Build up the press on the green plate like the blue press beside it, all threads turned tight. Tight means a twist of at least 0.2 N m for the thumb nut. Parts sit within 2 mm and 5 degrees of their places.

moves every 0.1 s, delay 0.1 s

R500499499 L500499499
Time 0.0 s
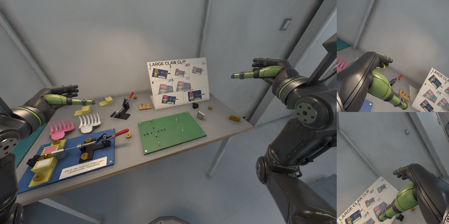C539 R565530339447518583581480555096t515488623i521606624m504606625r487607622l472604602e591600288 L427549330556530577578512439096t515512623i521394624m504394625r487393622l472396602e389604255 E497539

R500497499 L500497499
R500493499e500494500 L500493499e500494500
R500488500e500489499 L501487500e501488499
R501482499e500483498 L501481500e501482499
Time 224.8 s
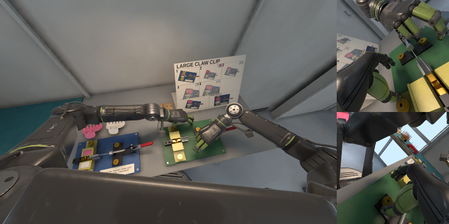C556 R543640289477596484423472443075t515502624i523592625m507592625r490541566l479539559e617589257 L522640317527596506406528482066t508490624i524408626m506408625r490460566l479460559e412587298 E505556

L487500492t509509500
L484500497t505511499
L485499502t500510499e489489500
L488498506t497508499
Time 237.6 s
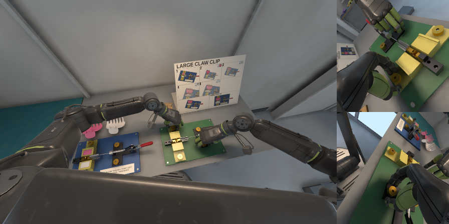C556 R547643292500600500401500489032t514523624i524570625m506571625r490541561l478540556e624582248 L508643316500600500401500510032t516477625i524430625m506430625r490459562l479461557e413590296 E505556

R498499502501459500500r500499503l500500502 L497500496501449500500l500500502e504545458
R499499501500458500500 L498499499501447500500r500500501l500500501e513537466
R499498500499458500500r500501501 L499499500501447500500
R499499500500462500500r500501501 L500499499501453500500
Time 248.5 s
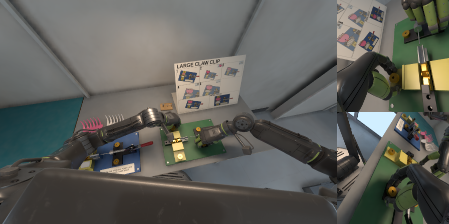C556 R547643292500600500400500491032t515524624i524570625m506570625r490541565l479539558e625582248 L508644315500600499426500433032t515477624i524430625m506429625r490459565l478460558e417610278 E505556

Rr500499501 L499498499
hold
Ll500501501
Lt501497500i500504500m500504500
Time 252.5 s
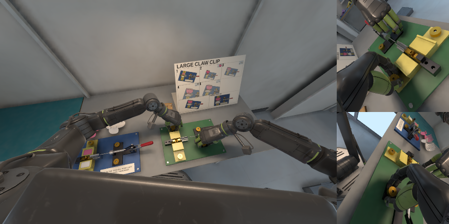C556 R547643293500600500400500491031t515524624i524570625m506570625r490540566l479539559e624582248 L508644316500600499401501513014t527465624i524438624m507435625r490457556l478458551e415597292 E505556

Lt489511500i500491500m500497500r500502506l500502505
Lt488510500i500492500r500501505l500501504
L499499498500498500500t494504501i500499501r500500503l500500504
L498500497500482500500t498500501i500502501r500500502l501501504
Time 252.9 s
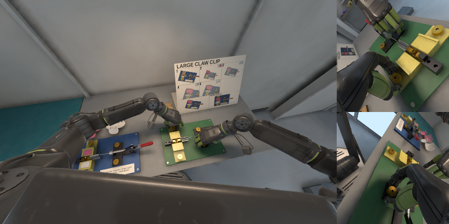C556 R547643292500600500400500491031t515524624i524570625m506570625r490540566l479539559e624582248 L508643316500600500401500513034t517477624i524428624m506429625r490459561l478460555e415597292 E505556

L498500496500463501500r500500502l501501504
L499499496501452500500t501498500i500502500r500500502
L499499497501449500500m500500501r500500502
L499499498501448500500r500500502l500500501
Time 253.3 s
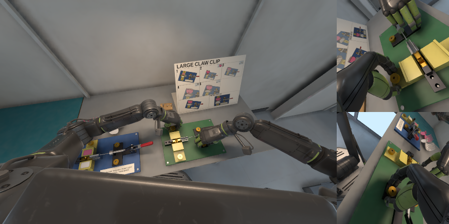C556 R547643292500600500400500491031t515524624i524570625m506570625r490540566l479539559e625582248 L507644315500600500405500468033t515477625i524430625m506430625r490459563l479461559e412602286 E505556

L500499499501449500500r500500502
L500499499501465500500
L499499499501486500500
hold
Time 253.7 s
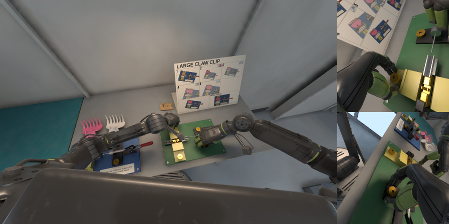C556 R547643292500600500400500491031t515524624i524570625m506570625r490540566l479539559e624582248 L507644315501600500443500418031t514476624i524430625m506430626r490459565l479461560e421614276 E505556

hold
hold
hold
Lt501496500i500505500m500506500
hold
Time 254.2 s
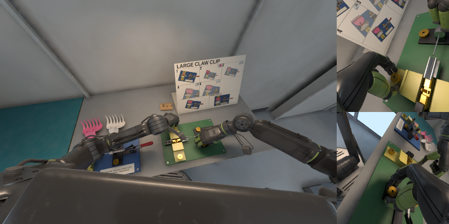C556 R547643292500600500400500491031t515524624i524570625m506570625r490540566l479539559e624582248 L507644315500600500448500415031t514475624i524430625m506430626r490459566l479461560e421614276 E505556

Lt501496500i500505500m500506500
Lt500496500i499500500m500501499
Lt500496500i500499500
hold
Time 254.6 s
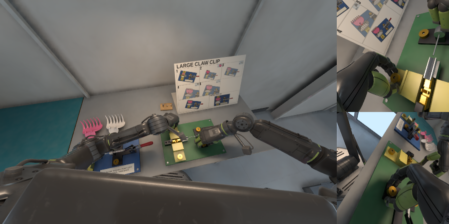C556 R547643292500600500400500491031t515524624i524570625m506570625r490540566l479539559e624582248 L507644315500600500448500415022t515470624i524432626m506433626r490459566l479461560e421614276 E505556

L499499499t500498499i500504499m500503499
Lt501485495i499512497m499510496r500500498l500500498
Lt503474489i498517495m499516494r500500497l501500497
Lt504470487i497518494m499517493
L499499499500503500500t503478492i498512496m500512495r500500497l501499497
L499499499500511500500t503479492m500511496r500500497
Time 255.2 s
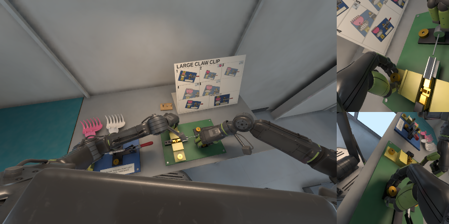C556 R547643292500600500400500491031t515524624i524570625m506570625r490540566l479539559e624582248 L507644315500600500447500415017t515467623i524435625m506436625r490459563l479461557e421614276 E505556

L499499500500519500500l500500498
L499499500500522500500r500500497l500500498
L499499500500522500500
L500499500499522500500t499476490i497514495m500511495r500499497l500499498
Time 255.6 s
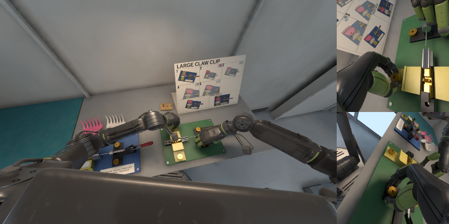C556 R547643292500600500400500491031t515524624i524570625m506570625r490540566l479539559e625582248 L507644316500600500426500432016t519468624i524435625m506437625r490459559l479460554e417610279 E505556

L500499500499522500500t498472488i497516495m500512495l500499498
L500498499500522499500t497469486i497518494m500512494
L500498499500522499500t495469486m500511495r499499499l500499499
L501499499500522500500t493470486r499499499l500499499
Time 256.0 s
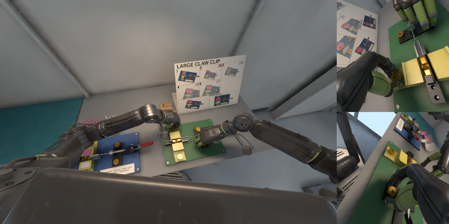C556 R547643292500600500400500491031t515524624i524570625m506570625r490540566l479539559e625582248 L507644316500600500409500459015t523467623i523434625m505440624r490459557l478459552e413604284 E505556

L501499499500523500500t491470486i498519493m500509496
L501498499499523500500
L501498499499523500500t487471486r500499499
L501498499500523500500
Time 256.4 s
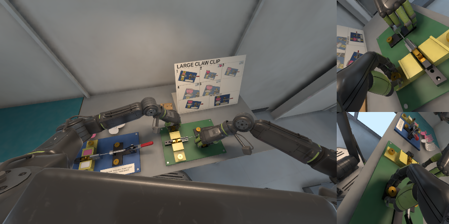C556 R547643292500600500400500491031t515524624i524570625m506570625r490540566l479539559e625582248 L507644316500600500400500490012t527465623i523434625m504442623r490458556l478458551e412598289 E505556

L501498499500520500500t483472486i498520493m502506497
hold
L502498496500504500500t488471486m501504498
Lt511476490i497521493m500508496
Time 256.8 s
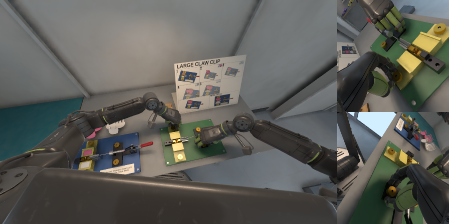C556 R547643292500600500400500491031t515524624i524570625m506570625r490540566l479539559e624582247 L508644317501600500401501511000t505455618i524435625m506445622r490457556l478458551e414596292 E505556

Lt512487495m499510495
Lt511491497i498513495m499511495
Lt508503502i499506498m499503498r500501503l501501502
Lt505520507i500495501m500493501r500501504l500501504
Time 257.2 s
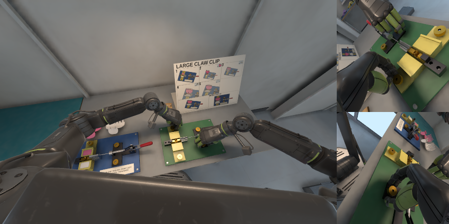C556 R546643292500600500400500491031t515524624i524570625m506570625r490540566l479539559e624582247 L508643317501600501401501513000t507447616i523440624m506442624r490457556l478458551e414596293 E505556

Lt505529508i501490501m500489501r500502508l501502507
Lt506533509i501490501r500501504l501502506
Lt511536509
Lt511538508i500498500m500498500r500500502l500500502
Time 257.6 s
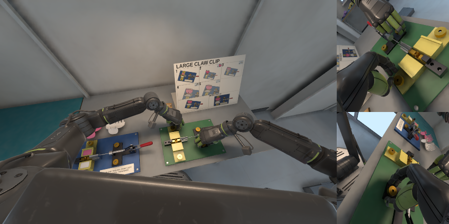C556 R546643292500600500400500491031t515524624i524570625m506570625r490540566l479539559e624582247 L509642317502600501401502513006t507453617i524432625m506432625r490459563l479461557e414596293 E505556

Lt513541507
Lt514544506r500500502
Lt517546505r500500502
L487506496499492503500t519547504
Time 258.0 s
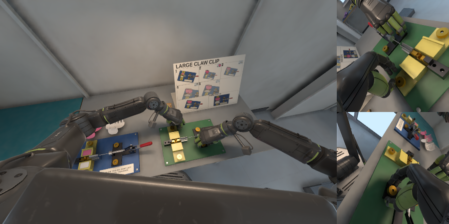C556 R546643292499600500400499491031t515524624i524570625m506570625r490540566l479539559e623582247 L509642317503600501401503513014t508459619i524430625m506430625r490459565l478461559e414596293 E505556

L486507493498473503500t520548503r500501501e491518479
L485508490498456503500t518547503e492529467
L492509493499449501500t506517500e502534465
L500500499501447500500t492481501
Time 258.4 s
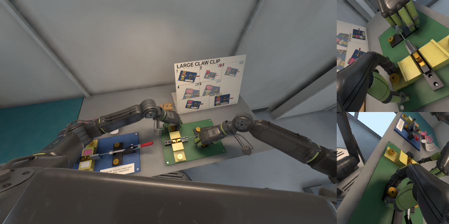C556 R546643292500600500400500491031t515524624i524570625m506570625r490540566l479539559e624582248 L507643315500600500402500480056t526501624i524430625m506430625r490460566l479461559e412602286 E505556

L502500500501447500500t489474501
L500499500501453500500t491479500
L499498500501471500500t497491499
Lt503488498i499506499m500506498r500500499l500500499
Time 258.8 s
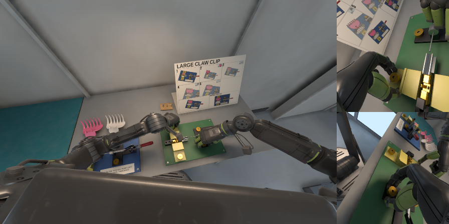C556 R547643292500600500400500491032t515524624i524570625m506570625r490540566l479539559e624582248 L507644315500600499444500417037t511482624i524430625m506430625r490460566l479461559e420614275 E505556

Lt506477494i499513497m500512496r500500497l501500497
Lt505473492i498515496m499514495
Lt500506502i501495501m500495502r500500501l500500501
Lt500509503i501493501m500493502l500500502
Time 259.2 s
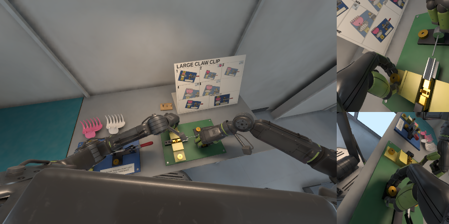C556 R547643292500600500400500491032t515524624i524570625m506570625r490540566l479539559e624582248 L508643315500600500447500415019t515469622i523436624m506435624r490460564l479461557e423616273 E505556

Lt500510503i501492501m501493502
L498499499i500497500m500497500l500500501
L498500499i500501500m500501500
hold
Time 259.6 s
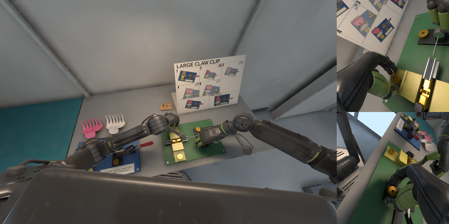C556 R547643292500600500400500491032t515524624i524570625m506570625r490540566l479539559e624582248 L507643315500600500448500415032t514475625i524428625m506428626r490460566l479461559e423616273 E505556

Lt501504500
Lt501498500i500502500m500503500
Lt501494500i500505500m500505500
Lt501494500m500505500
Lt501494500i500505500m500505500
Lt500495500i499500500m500500499
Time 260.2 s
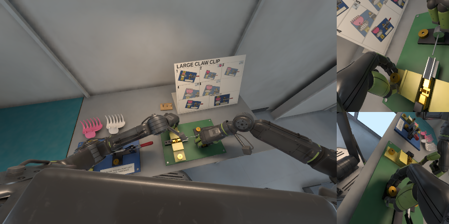C556 R547643292500600500400500491032t515524624i524570625m506570625r490540566l479539559e624582248 L507643315500600500448500415025t515472625i524432626m506433626r490460566l478461559e423616273 E505556

Lt500497500
Lt501490497i499506499m500506498r500500499l501500499
Lt502478491i498514496m500514495r500500497l501500497
Lt504468485i498520493m499519492
L499499500500506500500t504468485i497519493m499519492r500500497l501500497
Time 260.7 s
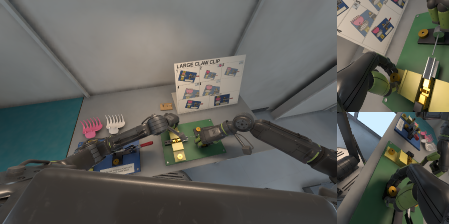C556 R547643292500600500400500491032t515524624i524570625m506570625r490540566l479539559e624582248 L507644315500600500448500415018t514467624i524434626m506434625r490460564l479461558e423616273 E505556

L498499500500515500500t505468485r500500497l501500498
L498498500500521500500l500500498
L499498500500522500500m500517493r500500497l500500498
L499499500500522500500
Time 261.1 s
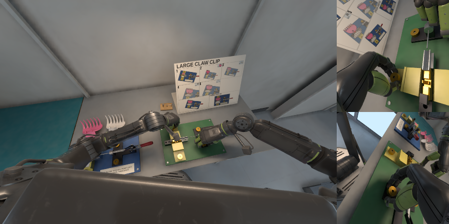C556 R547643292500600500400500491032t515524624i524570625m506570625r490540566l479539559e624582248 L507644315500600500433500426016t517467624i524435625m506436625r490460561l479461555e418613276 E505556

L499499499500522499500t499468485m500515494r500499497l500499498
L499499499499522499500
L500499499499522500500t495468485i498520493m500513494l500499498
L500499498500523500500t493469485r500499499
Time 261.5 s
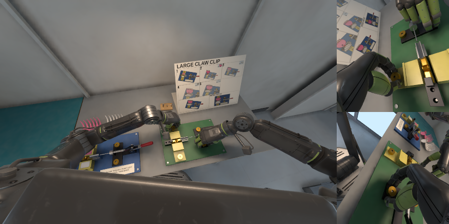C556 R547643292500600500400500491032t515524624i524570625m506570625r490540566l479539559e624582248 L507644316500600500411500454015t523466624i523434625m505439624r490460558l479460553e414607281 E505556

L500499498500523500500t490469485m500511495l500499499
L500499498499523500500
L500498498499523500500t486469485m501509496r499499499l500499499
L500498498500523500500
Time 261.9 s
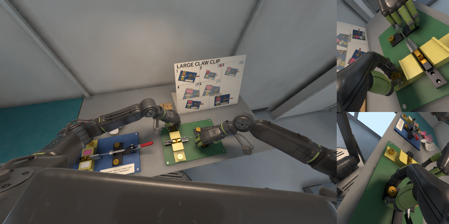C556 R547643292500600500400500491032t515524624i524570625m506570625r490540566l479539559e625582247 L507644316500600500401500485012t527464623i524434626m504441624r490459557l478459551e412601286 E505556

L501498498500523500500t482471486i497521493r499499499
L501498497499517500500
L502499495499509500500t485470485i497523492m501505497r500499499
Lt503476489i497527490m500506497
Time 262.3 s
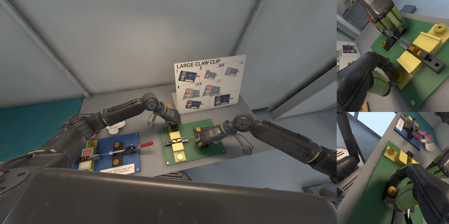C556 R547643292500600500400500491032t515524624i524570625m506570625r490540566l479539559e625582247 L508643317501600500401501511000t505454619i524434626m506445623r490458556l478458551e414598291 E505556

Lt513485493i498519493m499511494
Rt500497500i500503500m500502500 Lt512489496
Rt500486500i500514500m500514500 Lt510496499i497507497m499508496r500500501l500500501
Lt505518506i500493501m499493500r500501504l500501503
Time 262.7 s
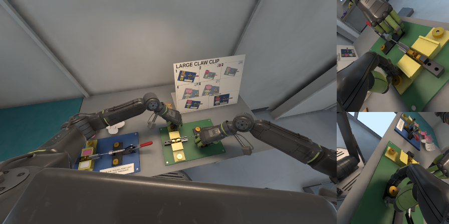C556 R546643292500600500400500491035t515522624i524572626m506572625r490540566l479539559e624582248 L508643316501600500401501513000t505445615i524443624m507441624r490457556l478458551e414598292 E505556

L493501500t507540509i500479502m500482501r500502508l500501505
Lt507542510i501478502m500477501r500501505l501502505
Lt508549508i499480500m500482501
Lt508548503i499490499r500500502l500500502
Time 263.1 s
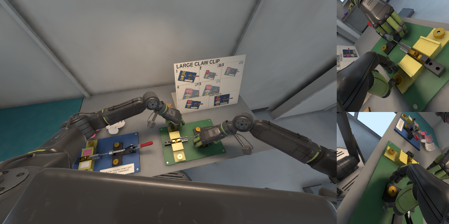C556 R546643292500600500400500491059t514510624i524584625m506584625r490540566l479539559e624582248 L508642316502600500401502513018t508458618i524425626m507425625r490459562l478460555e415597292 E505556

Lt511547500i499496499l500500502
Lt503507500r500500502
R500493499 L500493500t501490502r500500502
R500485499 L500484499t499485502l501500501
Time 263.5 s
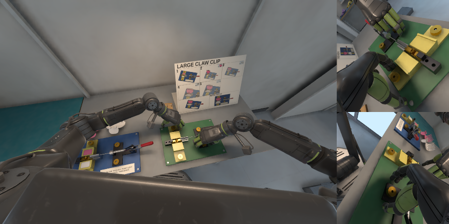C556 R547643292500600500400500491059t514510624i524584625m506584625r490540566l479539559e625582248 L507644316500600499401500513076t518507622i524416625m506416625r490459564l478460558e415598292 E505556

R504471501502503499500 L495470500502498500500t498491501
R509458504504508499500 L487458502504496499500t498496500r500501501
R519454508508515500500 L474454505506492497500l500501501
R530457513512523500500 L461458506509488496500
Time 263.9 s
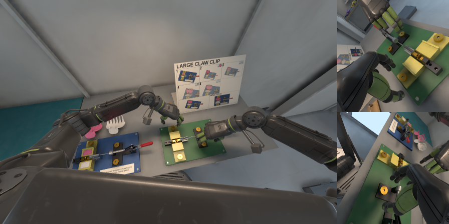C556 R550629294500600504400500499059t515510624i524584625m506584625r490540566l479539559e627576246 L504629317501600504400501509061t516491625i524416625m506416625r490460566l479460559e411594293 E505556

R539465517514530501500 L453462508511485495500
R544473520514534502500 L451465509511485494500
R547486522511535503500 L449471510509484494500
R547498523508535504500 L446478512507483495500
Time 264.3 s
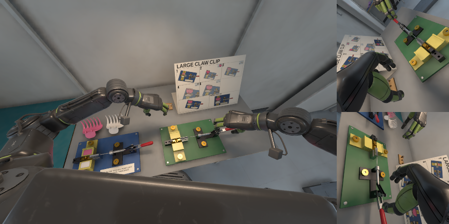C556 R565617301504598521407496537059t515510624i524584625m506584625r490540566l479539559e634555229 L487615321506598518401508490060t515491625i524416625m506416625r490460566l478461560e392585283 E505556

R537504518505527504500 L445487513505482497500
R523503511504517503500 L444495513504482498500
R512502506502510501500 L444502513503482499500
R505501502 L447507512502483500500
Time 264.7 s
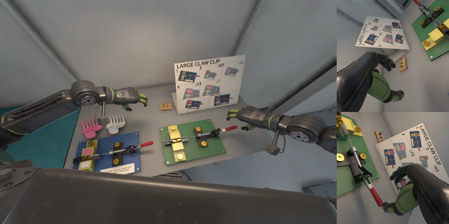C556 R582617310508596527430486570059t515510624i524584625m506584625r490540566l479539559e634546222 L460609328505596529409516463060t515491625i524416625m506416625r490460566l478461560e375571265 E505556

L458507509501487500500
L473504506500491500500
R500499500500501500500 L487502503500495500500
L495501501
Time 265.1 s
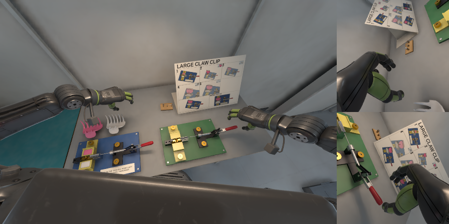C556 R583617310509596527432486572059t515510624i524584625m506584625r490540566l479539559e635546223 L445612332500595530417517447060t515491625i524416625m506416625r490460566l478461560e370560255 E505556

L498500500
L499500500
hold
hold
hold
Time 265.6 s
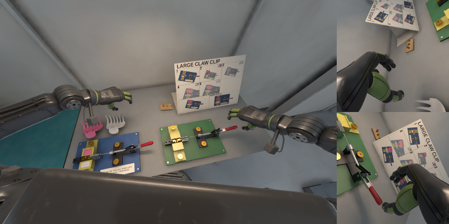C556 R583617310509596527432486572059t515510624i524584625m506584625r490540566l479539559e635546222 L444612332500595530417517447060t515491625i524416625m506416625r490460566l478461560e369559254 E505556

hold
hold
L501499500
hold
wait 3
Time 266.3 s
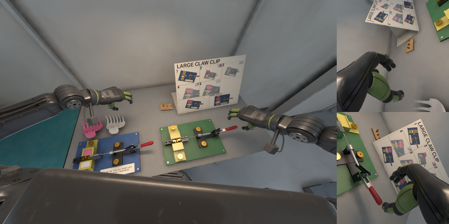C556 R583617310509596527432486572059t515510624i524584625m506584625r490540566l479539559e635546222 L444612333500595530417517447060t515491625i524416625m506416625r490460566l478461560e369560255 E505556

hold
hold
hold
hold
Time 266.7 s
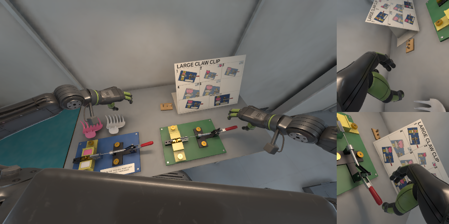C556 R583617310509596527432486572059t515510624i524584625m506584625r490540566l479539559e635546223 L444612333500595530417517447060t515491625i524416625m506416625r490460566l478461560e369560255 E505556

hold
hold
hold
hold
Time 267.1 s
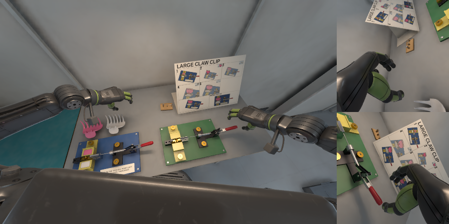C556 R583617310509596527432486572059t515510624i524584625m506584625r490540566l479539559e635546223 L444612333500595530417517447060t515491625i524416625m506416625r490460566l478461560e369560255 E505556

done
